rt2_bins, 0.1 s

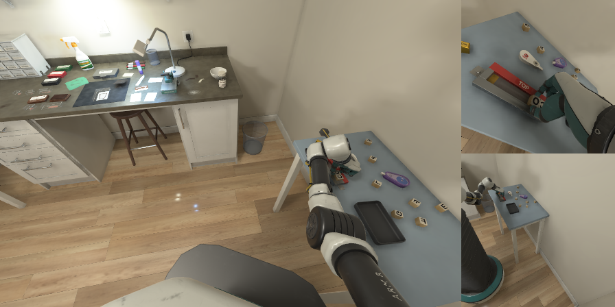R 624 -280 874, -2 -1 -100, 47 -88 0, 11, tips 15 29 124, 16 65 125, 6 46 62, -10 43 56, -22 42 51. Base. Head 18 50. Camera 69 21 1519, 61 20 -77, 31 -95 0

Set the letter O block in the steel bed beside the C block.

0 128 128 128 128 128 128 226 128 125 129 128 132 129 128 128 128 128 128 128 128 128 128 128 128 128 128 128
